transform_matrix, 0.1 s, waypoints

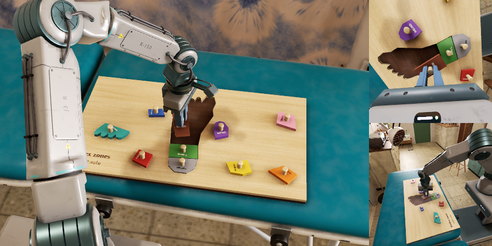R 553 -82 800, 0 0 -100, -98 19 0, 13. Camera -279 -288 1733, 65 15 -74, 21 -98 -1
matrix: -0.194 -0.981 -0.004 0.553 -0.981 0.194 0.000 -0.082 0.000 0.004 -1.000 0.800; gripper: 0.013

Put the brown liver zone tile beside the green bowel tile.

matrix: -0.353 -0.935 -0.003 0.552 -0.935 0.353 0.001 -0.074 0.000 0.004 -1.000 0.783; gripper: 0.000
